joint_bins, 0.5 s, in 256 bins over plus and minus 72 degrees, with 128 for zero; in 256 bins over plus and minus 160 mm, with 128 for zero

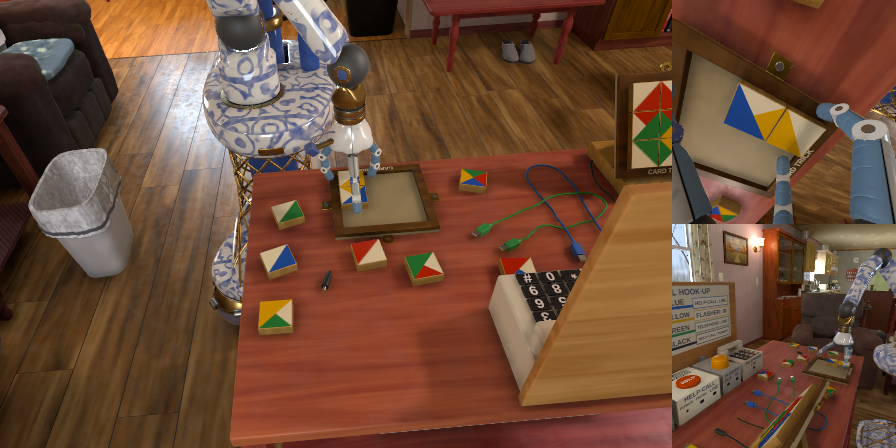R joints 4 33 44 123 -38 38 -111, 374 211 815, 0 1 -100, -100 2 0, 125, tips 0 -112 126, 44 24 148, -44 24 148. Torso joints 477. Base. Camera 1139 129 1426, -72 4 -69, 10 99 -4

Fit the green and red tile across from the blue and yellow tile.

131 126 131 127 132 131 126 226 128 128 128 127 128 127 129 128 127 128 128 128 128
